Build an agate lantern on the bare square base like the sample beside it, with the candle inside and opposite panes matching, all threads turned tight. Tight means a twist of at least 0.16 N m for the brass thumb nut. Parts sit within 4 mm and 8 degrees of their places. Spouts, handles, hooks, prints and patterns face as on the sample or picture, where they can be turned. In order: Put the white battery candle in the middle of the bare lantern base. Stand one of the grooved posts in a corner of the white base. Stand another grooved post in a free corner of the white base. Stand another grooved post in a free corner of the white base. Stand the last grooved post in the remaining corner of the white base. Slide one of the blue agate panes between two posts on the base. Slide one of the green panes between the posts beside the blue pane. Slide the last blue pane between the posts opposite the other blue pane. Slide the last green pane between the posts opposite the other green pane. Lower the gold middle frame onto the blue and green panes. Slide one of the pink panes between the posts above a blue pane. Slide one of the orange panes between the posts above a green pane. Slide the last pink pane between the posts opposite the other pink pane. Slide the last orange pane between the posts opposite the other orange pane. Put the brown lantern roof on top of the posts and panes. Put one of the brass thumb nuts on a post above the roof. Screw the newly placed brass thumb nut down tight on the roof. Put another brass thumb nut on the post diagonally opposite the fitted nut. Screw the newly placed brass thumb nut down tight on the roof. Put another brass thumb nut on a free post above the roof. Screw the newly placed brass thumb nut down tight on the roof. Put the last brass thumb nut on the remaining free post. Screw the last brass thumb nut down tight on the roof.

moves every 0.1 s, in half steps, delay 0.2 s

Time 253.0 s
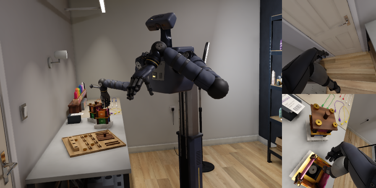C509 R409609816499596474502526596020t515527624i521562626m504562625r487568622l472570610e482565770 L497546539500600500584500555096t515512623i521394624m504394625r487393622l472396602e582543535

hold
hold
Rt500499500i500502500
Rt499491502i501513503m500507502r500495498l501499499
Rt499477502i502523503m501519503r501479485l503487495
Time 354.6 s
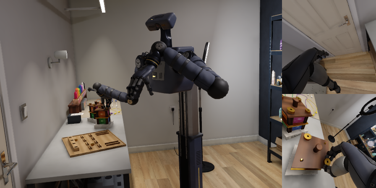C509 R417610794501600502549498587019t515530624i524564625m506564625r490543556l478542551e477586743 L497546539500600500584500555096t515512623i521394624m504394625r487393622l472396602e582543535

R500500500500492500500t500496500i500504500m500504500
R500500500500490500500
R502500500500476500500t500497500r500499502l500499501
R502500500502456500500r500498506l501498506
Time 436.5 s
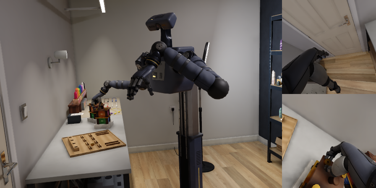C509 R398610797498600500400498507015t512532624i525561625m507563625r490543556l478542551e498563775 L497546539500600500584500555096t515512623i521394624m504394625r487393622l472396602e582543535

Rt511525491m499485493
hold
R500502502502504500500
R500502502502512500500t512525491
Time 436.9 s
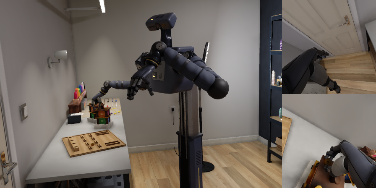C509 R398610797499600500401499512015t512532624i525561625m507563625r490543556l478542551e498563775 L497546539500600500584500555096t515512623i521394624m504394625r487393622l472396602e582543535

R501502504500522500500
R501502504500528502500
R499504504500528502500
R499502504500518500500
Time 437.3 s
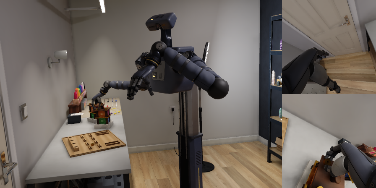C509 R398610797499600501403499523015t513532624i525561625m507563625r490543556l478542551e500565773 L497546539500600500584500555096t515512623i521394624m504394625r487393622l472396602e582543535

Rt513525490i496489496
hold
hold
R501504504500526500500
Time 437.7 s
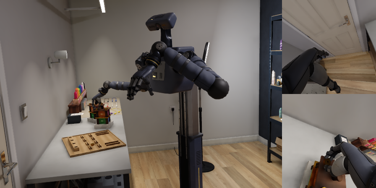C509 R398610797498600501405498532015t513532624i525561625m506562625r490543556l478542551e499566773 L497546539500600500584500555096t515512623i521394624m504394625r487393622l472396602e582543535

R501504504500550500500
R501504504498560498500
R501504504498556498500
R501502504500536500500
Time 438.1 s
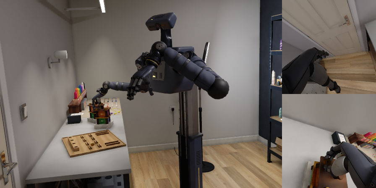C509 R398610797498600501415498552015t513532624i524561625m506563625r490543556l478542551e497570769 L497546539500600500584500555096t515512623i521394624m504394625r487393622l472396602e582543535

Rt515526490
R503502506500506498500
hold
hold
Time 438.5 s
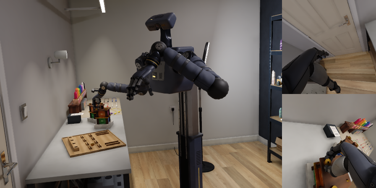C509 R397610797498600501427498569015t512531624i524560625m506563625r490543556l478542551e495572767 L497546539500600500584500555096t515512623i521394624m504394625r487393622l472396602e582543535

R505502507500514500500
R505504507500526500500
R505504507500530498500
R501502504500528498500
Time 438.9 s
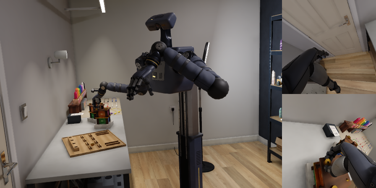C509 R398610797499600501432498573016t513531624i524562625m507562625r490543556l478542551e494573766 L497546539500600500584500555096t515512623i521394624m504394625r487393622l472396602e582543535

R500502502500518498500i497486495m499490495
R498502500500508500500i497485494m499494497
hold
Ri497484494m500495498
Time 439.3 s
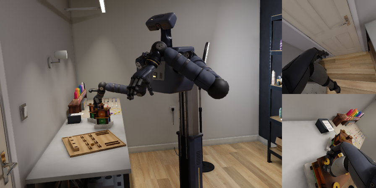C509 R398610798499600502444498583014t515531624i524563625m506557623r490543556l478542551e492574765 L497546539500600500584500555096t515512623i521394624m504394625r487393622l472396602e581543535

Rt510520493i498488496m500497499
Rt504507499i499496499m500499500
Rt500499500i500501500m500501500
Rt500498500i499502500m500502500
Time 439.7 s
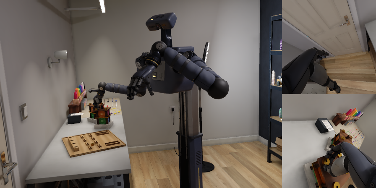C509 R398610798499600502444498583014t514532624i525564625m505557623r490543556l478542551e492574765 L497546539500600500584500555096t515512623i521394624m504394625r487393622l472396602e582543535

Rt501497500i499503500m500504500
Rt501496500i500504500m500505500
Rt502492500i500507500m500510501r500499502l501498502
Ri500504500m501509502r500498506l500499503
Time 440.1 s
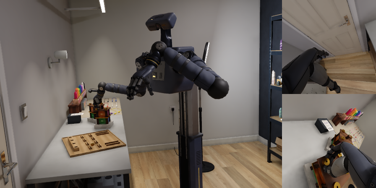C509 R398610798499600502444498583021t514528624i524567625m505560623r490543556l478542551e492574765 L497546540500600500584500555096t515512623i521394624m504394625r487393622l472396602e582543535

Rt502493500i500501500r500499504l501498506
Rm501503501r500499503
Rt500500499r500500502l500500503
Rt499502500l500500502
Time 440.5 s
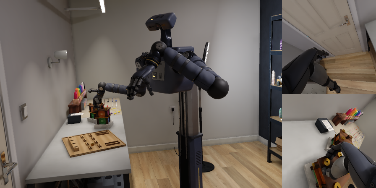C509 R398611798499600502444498583034t516520624i524570625m506569625r490541561l479540556e492574765 L497546539500600500584500555096t515512623i521394624m504394625r487393622l472396602e582543535

Rt499503500r500500502l500500502
Rm500501500r500500502
Rr500500502
R500500500500496500500r500500502
R500500500500476500500
R500498500500454500500e529480524
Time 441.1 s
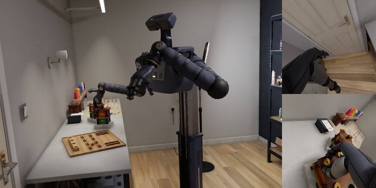C509 R398611798499600502444498583032t515523624i524570625m506570625r490541564l478539559e492574765 L497546539500600500584500555096t515512623i521394624m504394625r487393622l472396602e582543535

R502498498500432500500r500500501
R500496498500418500500
R500494498500424502500
R498494498500442502500
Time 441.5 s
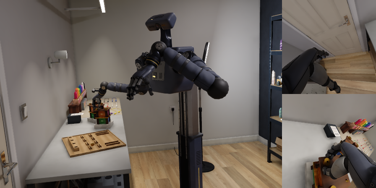C509 R398611797500600501416499554032t515523624i524570625m506571625r490541566l478540559e499568771 L497546539500600500584500555096t515512623i521394624m504394625r487393622l472396602e582543535

R498498500500468500500
hold
hold
hold
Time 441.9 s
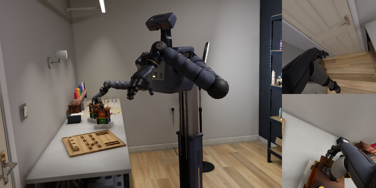C509 R398610797499600501402499521032t515523624i524570625m506571625r490541566l478540559e500564774 L497545540500600500584500555096t515512623i521394624m504394625r487393622l472396602e582543535

R502502500498500502500t500504500i500496500m500497500
Rt500510500i500495500m500490500
Rt500505500
R500500500t500504500i500495500m500496500
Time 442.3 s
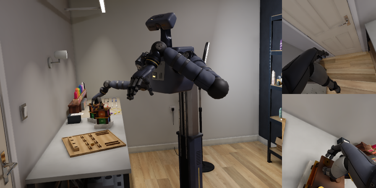C509 R398610797498600500402498521029t515525624i524568625m506569625r490541566l478540559e500564774 L497546539500600500584500555096t515512623i521394624m504394625r487393622l472396602e582543535

Rt500499500i500495500m500501500
Rt501509498i499497499m500496498r500500499
Rt502518495i498494498m499491497r500500497l501500498
R502500500500504500500t502518494m499490496
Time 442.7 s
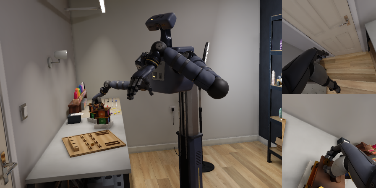C509 R398610797498600500402498521021t515528625i524563626m506565625r490541566l478540559e500564774 L497546539500600500584500555096t515512623i521394624m504394625r487393622l472396602e582543535

R502502500500524500500t501517495i499492498m499490497r500500497l501500497
R500502500500546500500r500500497
R502504500500556500500m500489496l500500498
R502504500500554500500t504516495r500500497l500500498
